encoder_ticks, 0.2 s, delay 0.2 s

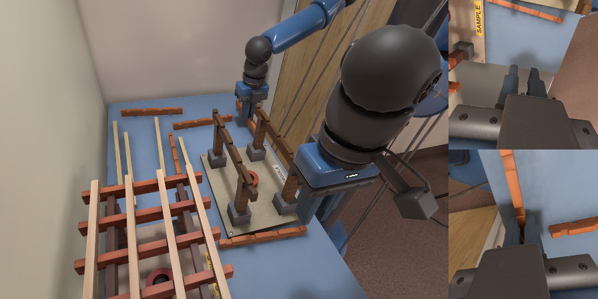R joints -15 -35 106 0 -71 -75, 188 -187 799, 0 0 -100, 100 0 0, 10. L joints 21 -17 129 0 -112 -112, 300 299 982, 0 0 -100, -100 2 0, 18. Torso joints 816. Base. Camera 515 464 1299, -27 -69 -68, -95 30 8
1880,1652,3251,2049,1241,1192,10,2285,1851,3515,2048,776,776,18,816,0,0,2048

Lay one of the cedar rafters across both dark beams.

1881,1600,3462,2049,1083,1340,0,2285,1851,3514,2048,776,776,18,816,0,0,2048
